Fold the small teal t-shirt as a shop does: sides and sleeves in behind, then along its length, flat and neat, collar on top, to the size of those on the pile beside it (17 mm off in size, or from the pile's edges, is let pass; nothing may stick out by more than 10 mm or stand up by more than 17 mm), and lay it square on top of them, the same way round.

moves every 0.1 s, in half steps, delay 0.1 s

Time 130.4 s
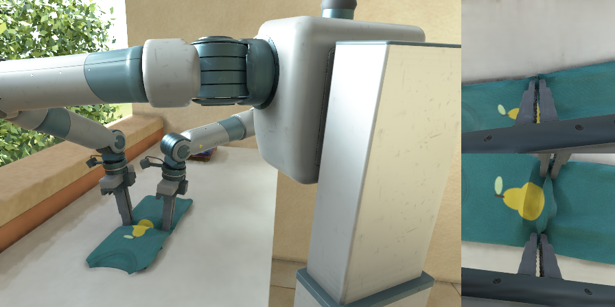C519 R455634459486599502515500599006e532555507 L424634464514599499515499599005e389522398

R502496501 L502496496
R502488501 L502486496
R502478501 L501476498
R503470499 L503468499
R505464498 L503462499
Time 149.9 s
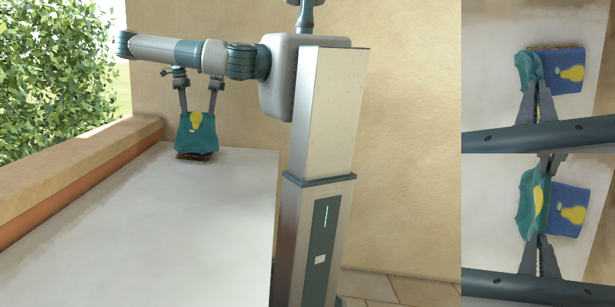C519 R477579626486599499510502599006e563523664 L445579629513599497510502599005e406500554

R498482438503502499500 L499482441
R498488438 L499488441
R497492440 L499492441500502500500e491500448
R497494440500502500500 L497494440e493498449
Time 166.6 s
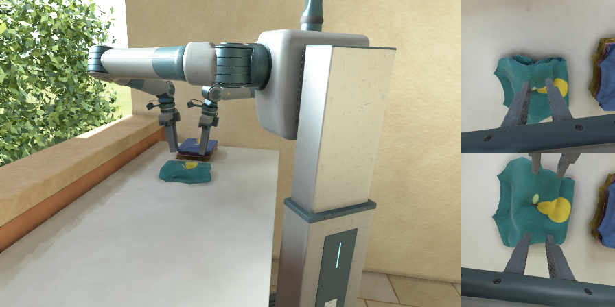C519 R471610571486599502514500599030e558538604 L440610575514599498514500599030e400515502

B454534499
B461529500
R504498502 B470522500
B481514500
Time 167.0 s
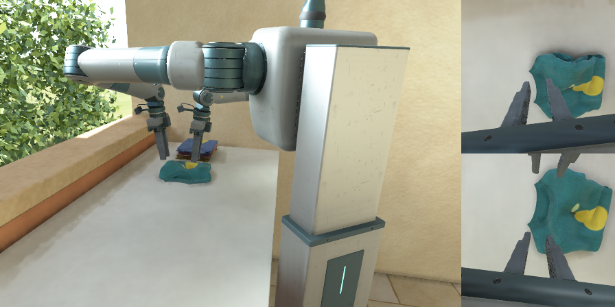C519 R466611547487599502514500599030e553538581 L434610552514599498514500599030e395515480

hold
hold
hold
hold
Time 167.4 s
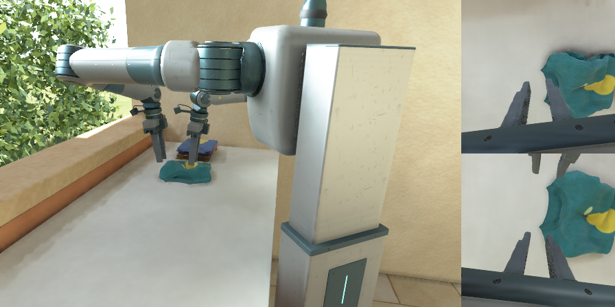C519 R465611542487599502514500599030e552538575 L433611547514599498514500599030e394515474

hold
hold
hold
hold
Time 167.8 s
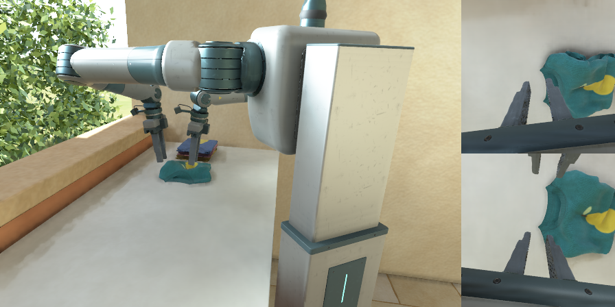C519 R465611542487599502514500599030e552538575 L433611546514599498514500599030e394515474

hold
hold
hold
hold
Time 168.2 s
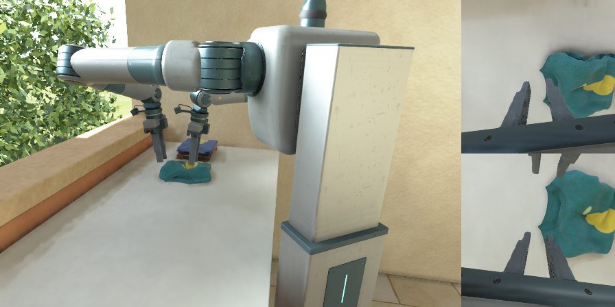C519 R465611542487599502514500599030e552538575 L433611547514599498514500599030e394515474

R503498499 L504498500
R507498504 L506498505 B500500502
R511498510500502500500 L512498511500502500500 B499501504
R517498515500504500500 L516498517500504500500 B498502507
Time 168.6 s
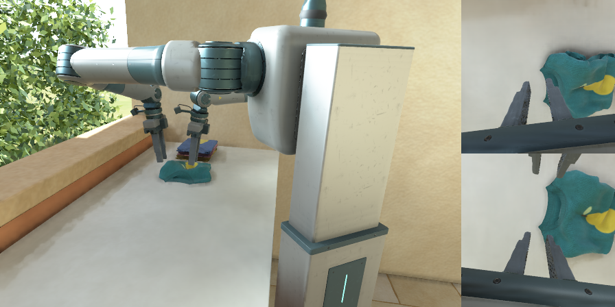C519 R465611542487599502514500599030e552538575 L433611547514599498514500599030e394515474

R521498520500506500500 L521498524500506500500 B497502510
R526498525500506500500 L526496532500506500500 B497503513
R531498532500508500500 L533496540500506500500 B497503515
R536498539500508500500 L539498547500508500500 B496504517
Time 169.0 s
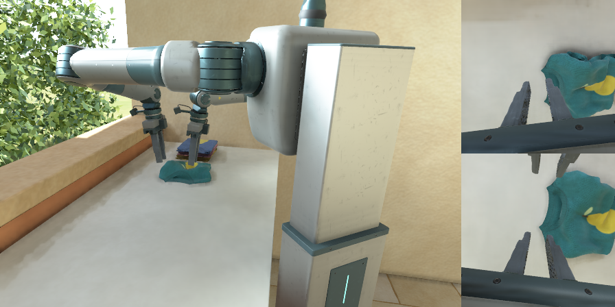C519 R464611541487599502514500599030e551538576 L433611546514599498514500599030e394515472

R540498544500510500500 L540500553500510500500 B496504519
R544498545500510500500 L545498557502510501500 B495505521
R547498549500510500500 L547496561502512501500e536504578 B495505522
R549498553500512500500 L552496565502512501500e537502576 B495505523
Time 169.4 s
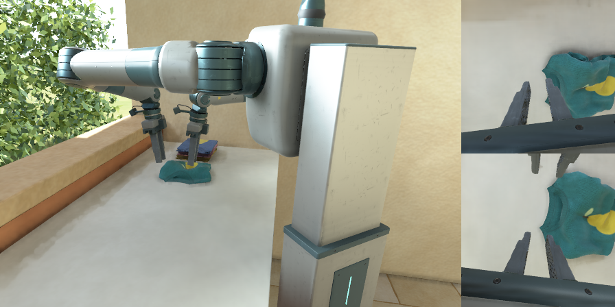C519 R464611541486599502513500599030e549538577 L432611545514599498513500599030e396516471

R551496554500512500500 L553496568502512501500e540502579 B495505524
R552498556500512500500 L554498569500512500500 B494505525
R551498554500512500500 L554498569500512500500 B494505524
R551498554500512500500 L553498568500512500500 B495505524
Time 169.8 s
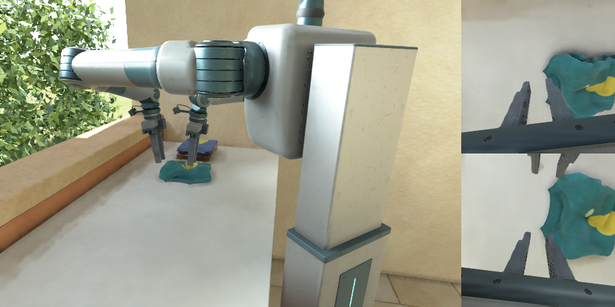C519 R464611541486599501513500599030e548538578 L432611545514599498513500599030e399517469

R549498553500512500500 L551498567502512501500 B495505523
R547500552500512500500 L548498563502510501500 B495505522
R545500548500510500500 L546498560502510501500 B495504520
R542498545500510500500 L544496554500510500500e541506564 B496504519
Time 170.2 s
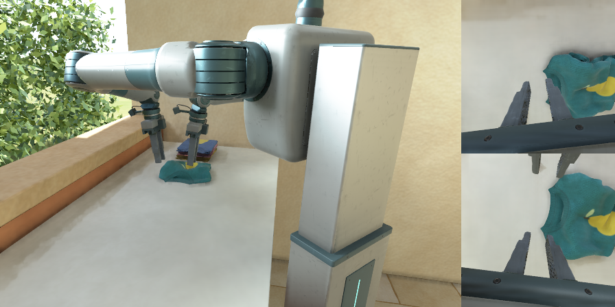C519 R463611541486599501513500599030e548537580 L432611545514599498513500599030e403518467

R538498540500508500500 L541498551500508500500e540504561 B496503517
R533498535501508498500 L536498544500508500500 B497503515
R529498531501506498500 L529500535502506501500 B497503512
R524498524500506500500 L524498528502506501500 B498502509
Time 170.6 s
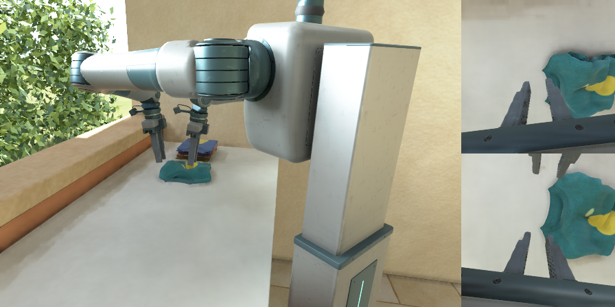C519 R464611541486599501513500599030e548537581 L433611545514599497513501599030e407519467

R516498517 L517498520 B498501506
R511498510 L512496515 B499501504
L507498508
R504498502
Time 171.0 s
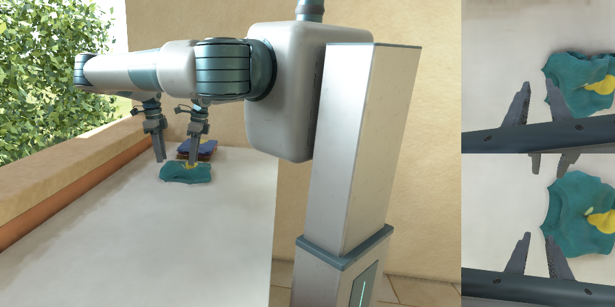C519 R465611541486599501514501599030e548536581 L433611546514599498514500599030e409519467

hold
hold
hold
R503510504500500500508 L503510504500500500508
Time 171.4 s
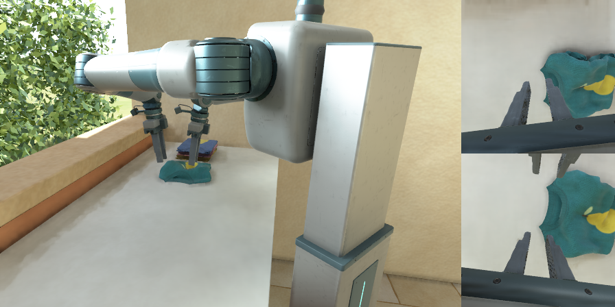C519 R465611542486599501514501599030e549536581 L433611546514599498514500599030e409520467

R502524510 L503524511
R502540517502502501500 L506540519500502500500
R500550522 L508550524
R501556523501502503500 L509556525501502498500
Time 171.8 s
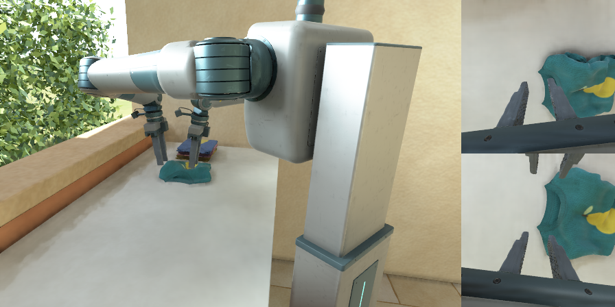C519 R465615544486599502514500599038e550538581 L434615548514599498514500599038e410522469

R502560526501502503500 L509558527501502498500
R502560526 L509560527
R500558525501502503500 L509558527500502500500
R500550522501502503500 L508552524500502500500e542538536
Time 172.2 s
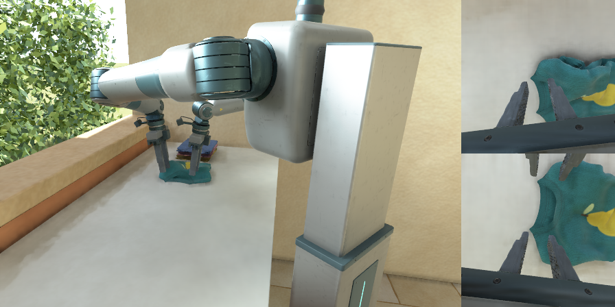C519 R465625548485599502515500599038e552543580 L435625553515599497515500599038e415529474

R501542519 L508542520
R502528513502502501500 L503526511
hold
L500504500
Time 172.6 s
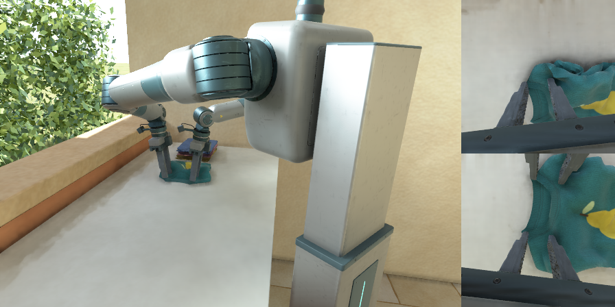C519 R465632551485599502516500599038e553547579 L436631556516599497516500599038e421534478

L501500498
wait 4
R499498497 L499498497
hold
hold
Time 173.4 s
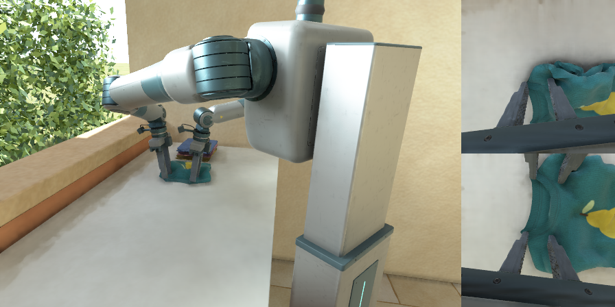C519 R465632551485599503516500599038e553547579 L436632557515599497516500599038e421535478

hold
hold
R501500498 L501502498
R498502499 L501504498
R498504499 L504506497
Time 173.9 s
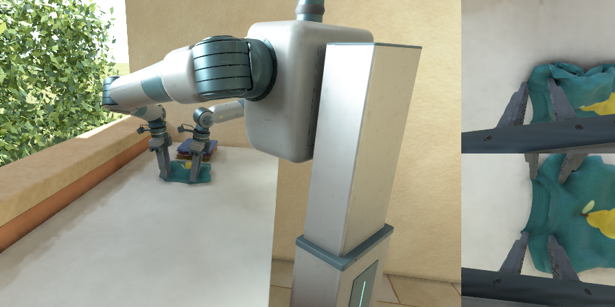C519 R465632551485599503516500599038e553548579 L436632557515599497516500599038e421535478

R498506499 L504504497
R501506498 L502504496
R501506498
R501506498
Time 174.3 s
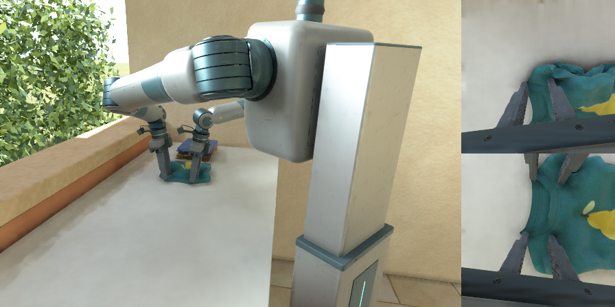C519 R464633552485599503516500599038e553548579 L436633557515599498516500599038e421535478

R498506499 L502502496
R498506499
hold
hold
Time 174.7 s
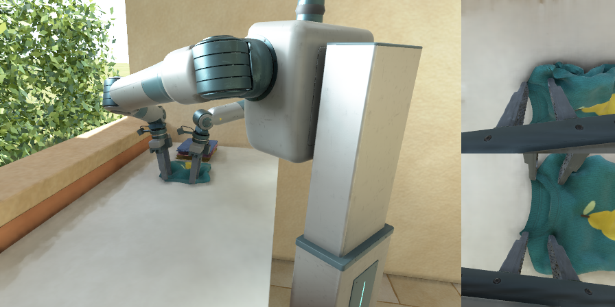C519 R464634552485599503516499599038e553549578 L436633557515599498516500599038e421536478

L501502498
L501504498
R501504498
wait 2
R499504497497500501493 L502502496500500500493
hold
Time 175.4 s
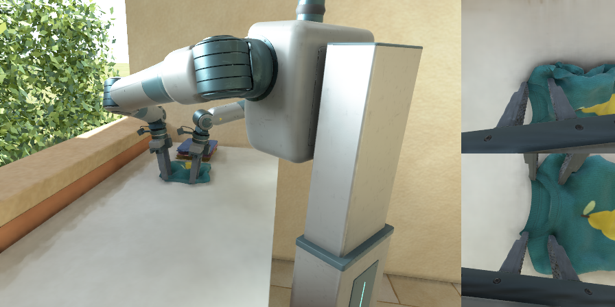C519 R464634552485599504517499599038e552549578 L436633557515599498516500599037e422536478

R499504497497500501493 L500502496498500499493
hold
R502502496500500500493 L500504496498500499493
hold
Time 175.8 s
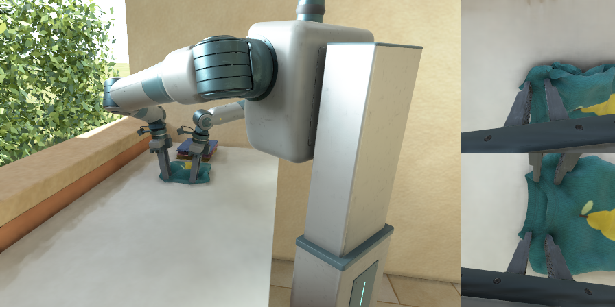C519 R464634552485599503517500599019e553549578 L436633557516599498516499599017e422536478

R502504496500500500493 L500502496499500502493
L500502496
R500504496497500501495 L500504496499500502496
hold
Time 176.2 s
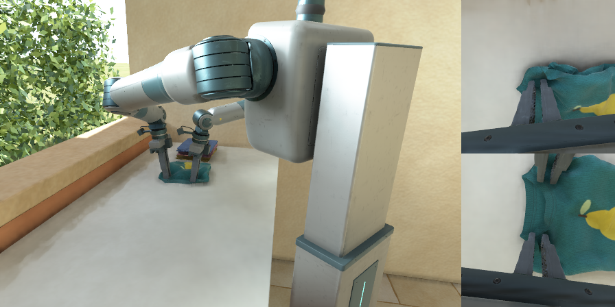C519 R464634552485599503517499599006e553549578 L436634557515599498516499599003e422536478

R501504498500500500497 L502502496498500499497
hold
L502502496
L501504498500500500500
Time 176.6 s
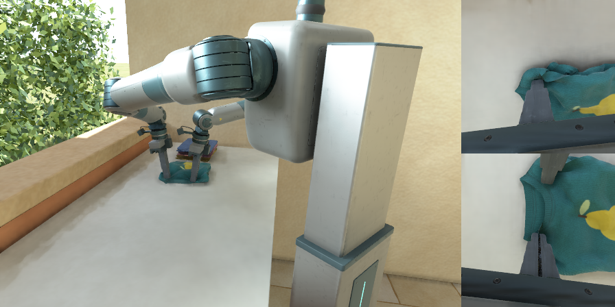C519 R464634552484599503517500599002e553549578 L436634557516599498516500599000e422536478

R501504498500500500497
R501504498500500500504
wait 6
L502504496
hold
hold
hold
hold
R503506499
hold
L502502496
hold
hold
L498490495503500499500
L497480489
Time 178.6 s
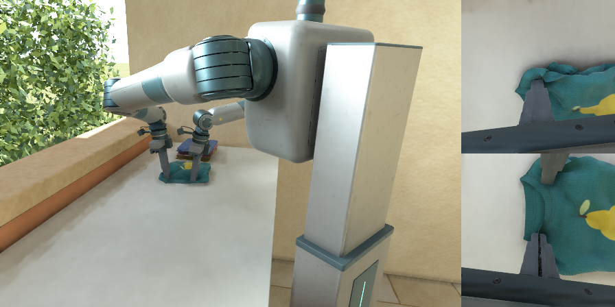C519 R464634552484599503517500599002e553549578 L436634557515599498516499599000e422536478

L494470486507500499500
L491466486507500499500
L496474491
hold
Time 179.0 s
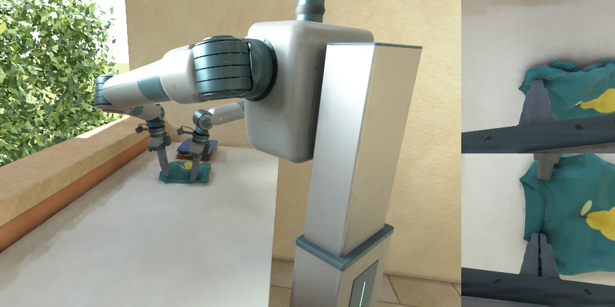C519 R464634552484599503517500599002e553549578 L435630555516599501516496599000e417534474

L501494498501500498500
L501496498
hold
hold
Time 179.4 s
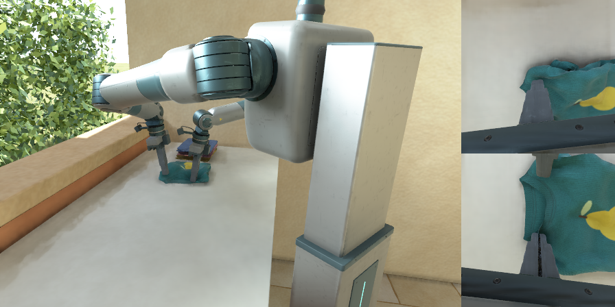C519 R464634552484599503517500599002e553549578 L435629555516599502516495599000e416533473

L498500495503500499540
L498502490504500500500
L498504487504500500500
L500504487505500498500
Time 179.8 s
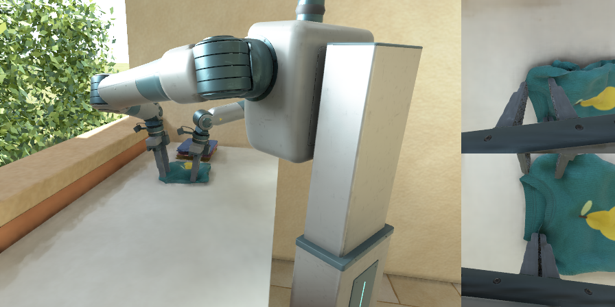C519 R464634552484599503517500599002e553549578 L435629554516599503516494598040e415533472

hold
L499502493503500499500
L499500497
hold
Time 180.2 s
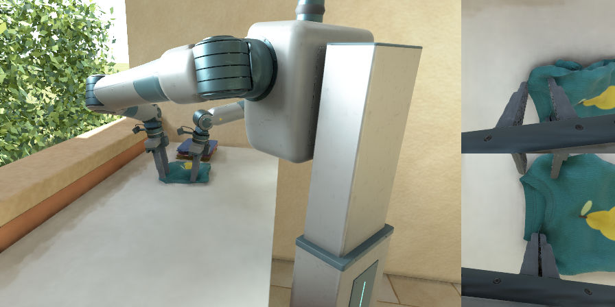C519 R464634552484599503517500599002e553549578 L434630552517598505516492598040e413534469

hold
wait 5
L504506502500500500497
L506512505
L508518506502500501500
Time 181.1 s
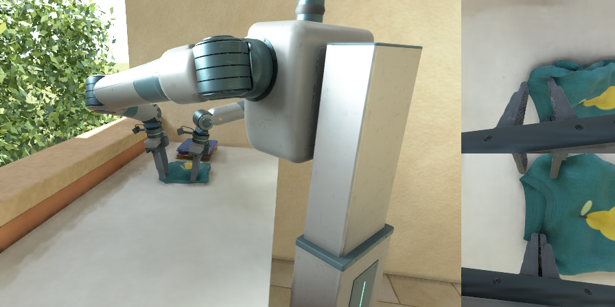C519 R464634552484599503517500599002e553549578 L434630553517598505516492598037e413534469

L508518506
L507514504
hold
hold
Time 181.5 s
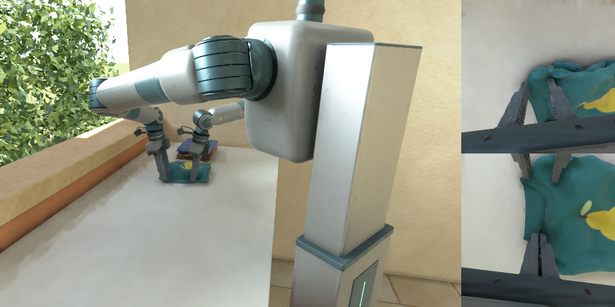C519 R464634552484599503517500599002e553549578 L435633554517598506516491598037e415536470

hold
hold
L501502498
L501504498
L501506498
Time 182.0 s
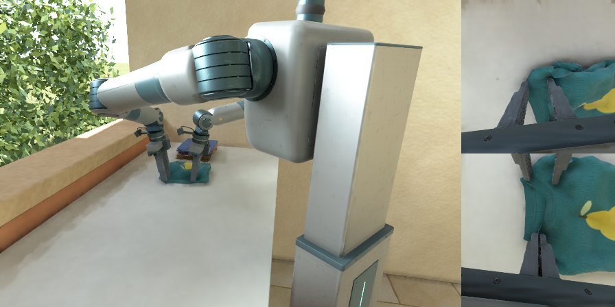C519 R464634552484599503517500599002e553549578 L436633554517598506516491598037e415536471

L503504499
L503504499
L503504499
hold
L503506499
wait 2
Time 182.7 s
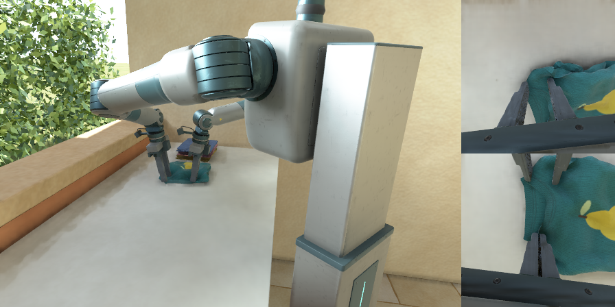C519 R464634552484599503517500599002e553549578 L436634554517598507516491598037e415537471

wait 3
L502506496498500499493
hold
L502506496498500499493
hold
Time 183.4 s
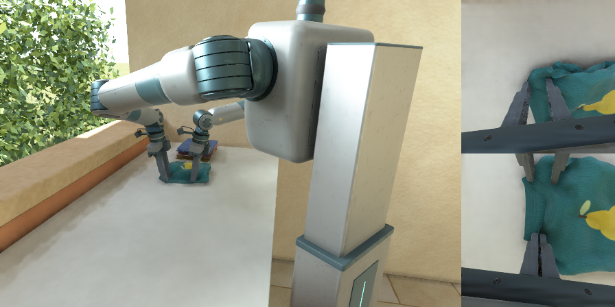C519 R464634552484599503517500599002e553549578 L436634555517598507516490598030e415537471

L503508495498500499493
hold
L501506494498500499493
L501508494
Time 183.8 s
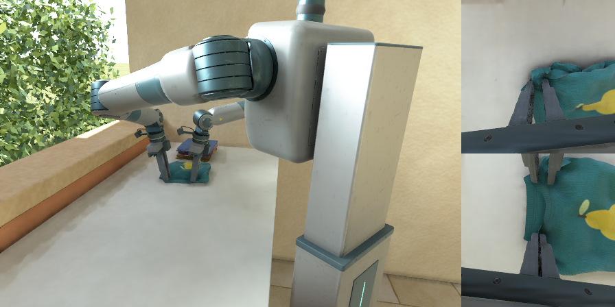C519 R464634552484599503517500599002e553549578 L436634555517598507516490598016e415537471

L501506494499500502497
hold
L502506496499500502497
L502508496
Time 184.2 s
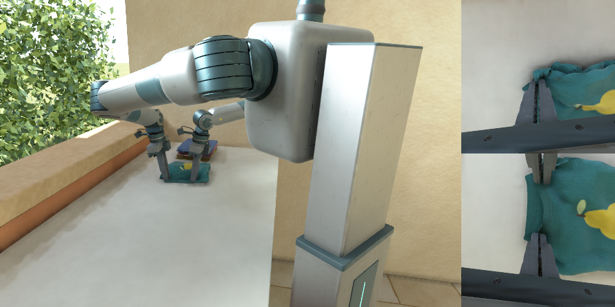C519 R464634552484599503517500599002e553549578 L436635554517598507516490598004e415537470

hold
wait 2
L502506496498500499504
hold
L502508496
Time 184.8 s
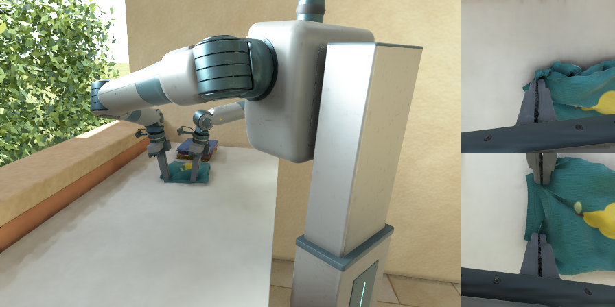C519 R464634552484599503517500599002e553549578 L436635554517598507516490598002e415537471

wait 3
L502506496
hold
hold
L502508496
hold
hold
R502490496505500498500 L503490499494502499500
R501472494510500498500 L503472504491502500500
R500454496 L503454506491502500500
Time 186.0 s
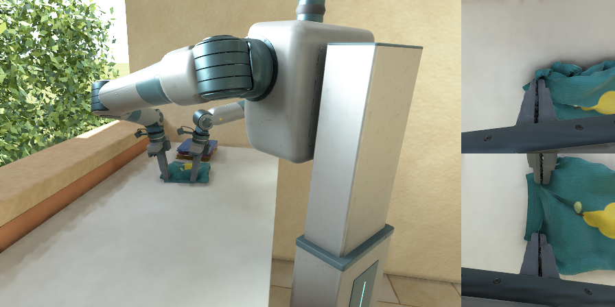C519 R464634551485599504517498599002e553549578 L436634554517598505516492598002e416538471

R501440498 L502438505
R503430499 L501430503
R502424501 L502424501
R501420503 L503420504e495458506
